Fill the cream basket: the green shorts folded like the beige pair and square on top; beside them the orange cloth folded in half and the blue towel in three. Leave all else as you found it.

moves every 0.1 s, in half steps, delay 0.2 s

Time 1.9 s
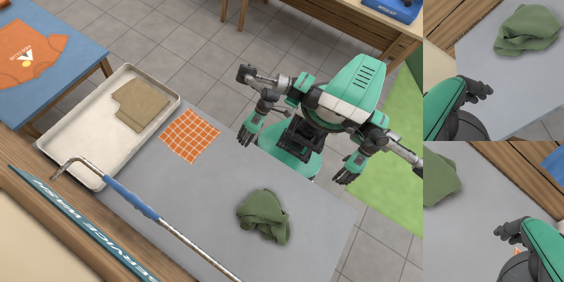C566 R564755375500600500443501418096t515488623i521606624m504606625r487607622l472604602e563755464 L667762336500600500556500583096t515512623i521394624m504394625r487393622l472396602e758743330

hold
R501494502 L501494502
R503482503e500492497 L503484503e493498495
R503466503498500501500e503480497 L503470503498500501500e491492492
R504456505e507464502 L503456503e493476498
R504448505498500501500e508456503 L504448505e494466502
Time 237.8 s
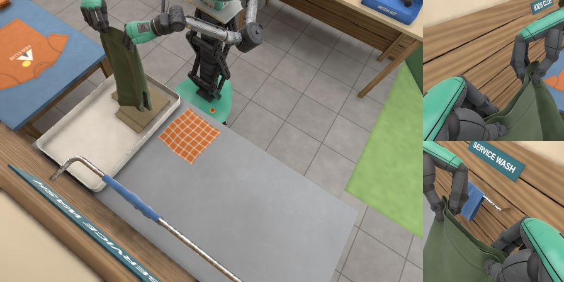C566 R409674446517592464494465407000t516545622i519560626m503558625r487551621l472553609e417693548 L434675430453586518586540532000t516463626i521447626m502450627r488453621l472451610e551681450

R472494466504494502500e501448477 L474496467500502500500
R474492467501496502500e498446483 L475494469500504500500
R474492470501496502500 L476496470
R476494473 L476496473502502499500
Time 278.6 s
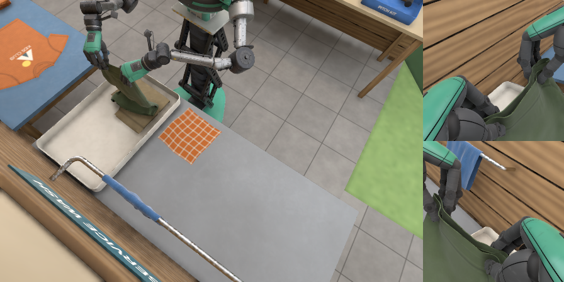C566 R399708434521594472483475405000t516545622i519560626m503557625r487551621l472553609e405713542 L424708419461591517585528544000t516463626i521447626m502450627r488453621l472451610e544696434

R493420495494492502500 L497418497498504504500
R492422494494492502500 L496422495497504503500
R492424494496492501500 L495426494495504504500
R491432492496494501500 L493434495495504504500
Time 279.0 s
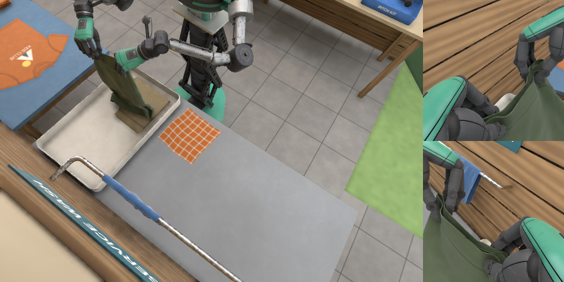C566 R398692433521593470489472405000t516545622i519560626m503557625r487551621l472553609e401705536 L423691418459590517586531541000t516463626i521447626m502450627r488453621l472451610e541691431

R492440491496494501500 L495442494498504504500
R492454491496494501500 L495454494497504503500
R489464491496494501500 L493462492
R487474488 L491474489498502501500
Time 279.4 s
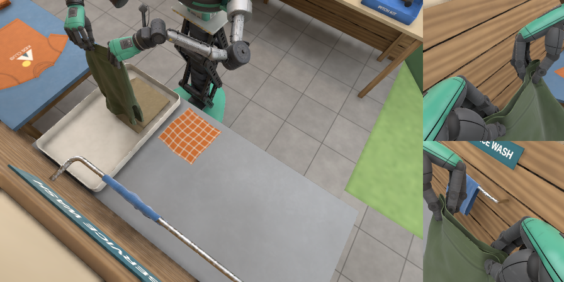C566 R396680431522592469493469405000t516545621i519560626m503557625r487551621l472553609e400699532 L422680417458589517586534538000t516463626i521447626m502450627r488453621l472451610e537687430

R484480485500496500500 L488482486501504502500
R480486477500494500500 L483484480
R475486471500494500500 L476486473500504500500
R471486467498496501500 L472486468
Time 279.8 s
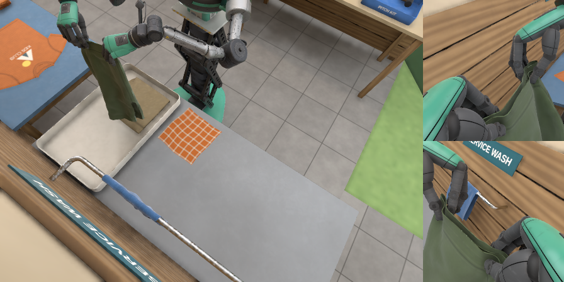C566 R393675428523592469497468405000t516545621i519560626m503557625r487551621l472553609e399694528 L419675415457589517587535536000t516463626i521447626m502450627r488453621l472451610e534684430

R468486464498496501500 L471488464
R468488464500496500500 L470488463498502501500
R468488464500496500500 L470490463
R468490464 L471490464500502500500
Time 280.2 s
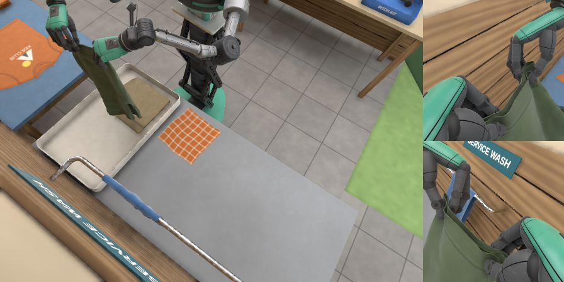C566 R387673421524592469500468405000t516545621i519560626m503557625r487551621l472553609e400685523 L413673407458589518587534535000t516463626i521447626m502450627r488453621l472451610e526681430

R471492467498498501500 L472492466500502500500
R475492471498498501500 L476492470
R479492476 L480494475
R484494482 L487494482
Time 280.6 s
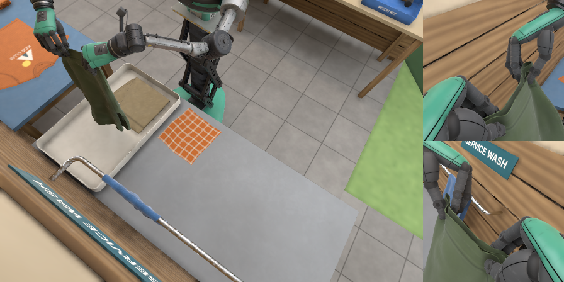C566 R381672414525592470503468405000t516545622i519560626m503557625r487551621l472553609e403673516 L407671400458589519588534533000t516463626i521447626m502450627r488453621l472451610e517676432

R491496489 L491496489
L498496494
L500498500498502501500
R498498501
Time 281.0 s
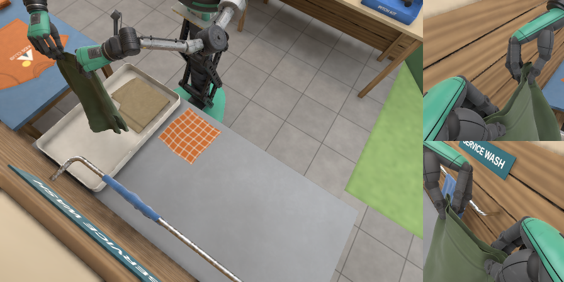C566 R378671410525592470503468405000t516545622i519560626m503557625r487551621l472553609e407661513 L404670396458589518588534533000t516463626i521447626m502450627r488453621l472451610e511672434

L500498500500500500500
R501498502500498500500
hold
hold
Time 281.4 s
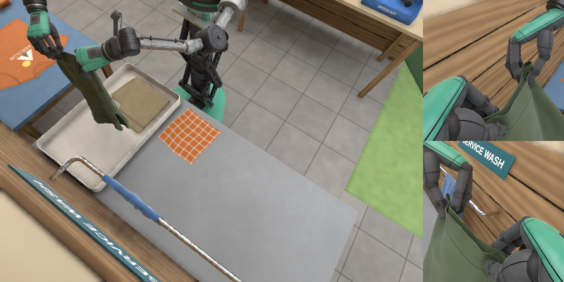C566 R378671410525592470503468405000t516545622i519560626m503557625r487551621l472553609e407660513 L404670396458589518588535532000t516463626i521447626m502450627r488453621l472451610e511671434

hold
hold
B504500500
B512500500
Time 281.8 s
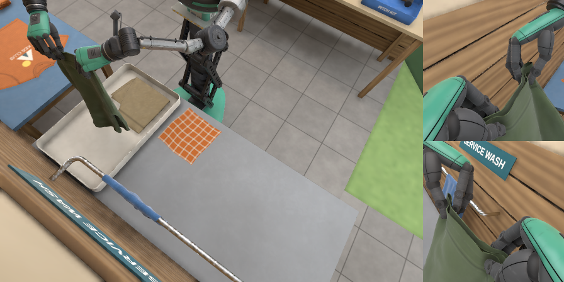C566 R378671410525592470503468405000t516545622i519560626m503557625r487551621l472553609e407660513 L404670396458589518588535533000t516463626i521447626m502450627r488453621l472451610e511671434

B520499500
B525499500
B527499500
B525499500
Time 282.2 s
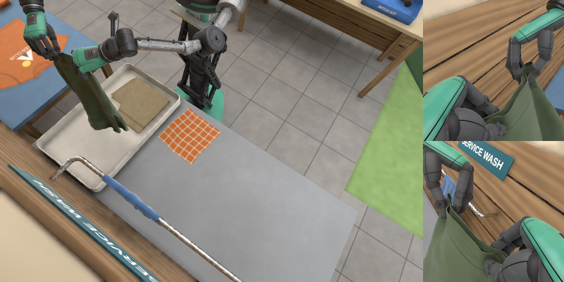C566 R375670407525592469504467406000t516545622i519560626m503557625r487551621l472553609e404660509 L401669393458589518588535532000t516463626i521447626m502450627r488453621l472451610e508672431

L503498503 B518499500
B508500500
R509488513
hold
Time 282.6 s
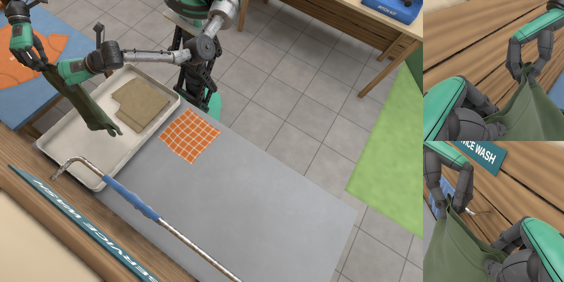C566 R367672397526592470503468405000t516545622i519560626m503557625r487551621l472553609e398660502 L393671384458589519588534533000t516463626i521447626m502450627r488453621l472451610e502672423

hold
hold
hold
hold
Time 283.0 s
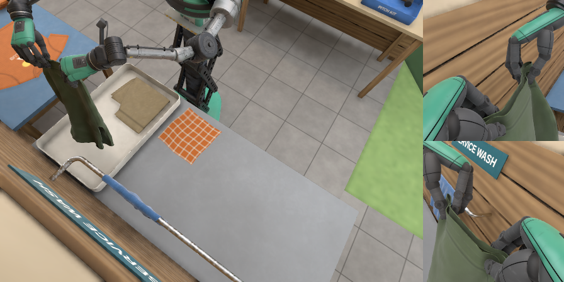C566 R369670400525592469504467406000t516545622i519560626m503557625r487551621l472553609e398660502 L395670386458589518588535532000t516463626i521447626m502450627r488453621l472451610e502672423

hold
hold
hold
hold
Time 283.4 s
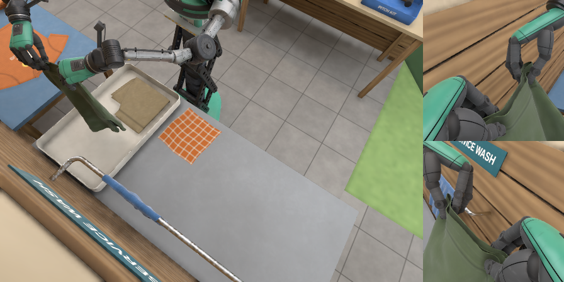C566 R368671398526592470503468405000t516545622i519560626m503557625r487551621l472553609e398660501 L394671385458589518588535533000t516463626i521447626m502450627r488453621l472451610e502672423

R500500500 L500500500
hold
hold
hold
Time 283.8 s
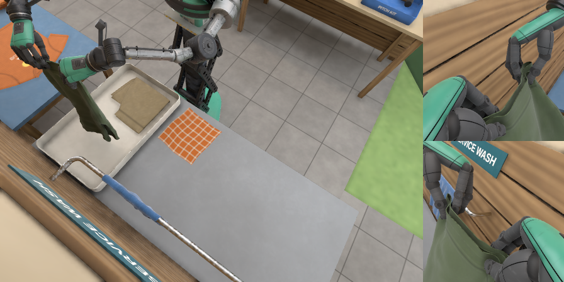C566 R368671399525592470503468405000t516545622i519560626m503557625r487551621l472553609e398660502 L394671385458589518588535533000t516463626i521447626m502450627r488453621l472451610e502672423

hold
hold
hold
hold
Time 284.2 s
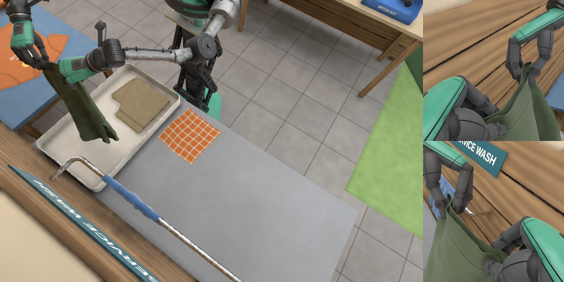C566 R368671399525592470503468405000t516545622i519560626m503557625r487551621l472553609e398660501 L394671385458589518588535533000t516463626i521447626m502450627r488453621l472451610e502672423

hold
hold
hold
hold
